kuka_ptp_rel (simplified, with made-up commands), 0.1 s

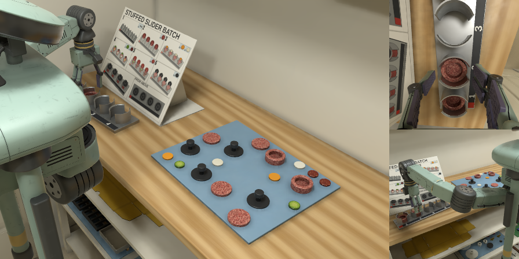R joints -102 105 79 83 76 102 100, 515 474 65, 0 0 -100, -99 -11 0, 72. Torso joints 585. Base. Camera -61 -776 757, 54 64 -54, 77 -64 2

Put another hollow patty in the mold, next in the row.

PTP_REL {A1 0.02, A2 0.27, A3 -0.24, A4 0.00, A5 -0.25, A6 0.24, A7 -0.14}
